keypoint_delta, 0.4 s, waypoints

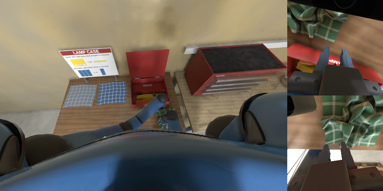R 176 820 162, 0 100 0, 95 0 31, 29. L 125 820 285, -1 100 0, -95 -1 -30, 29. Base. Head -6 63. Camera 919, 0 89 46, 100 0 0

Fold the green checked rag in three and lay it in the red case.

R484553478497500507501501487 L517553496498499510502499490 B500500500
